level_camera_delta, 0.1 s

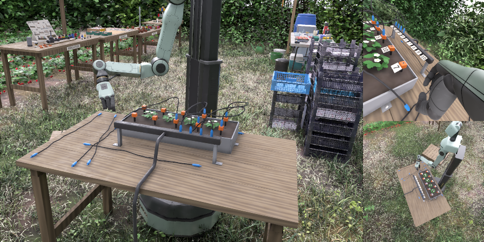R -356 625 1650, 21 98 -1, 23 -6 -97, 10, tips 22 36 129, 24 77 131, 8 53 89, -13 48 79. Base. Camera 1507, 1 38 93, 100 -3 0

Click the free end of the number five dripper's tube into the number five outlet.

R470506511502495510501t500500500i500500500m500500500r500501499 B500500500
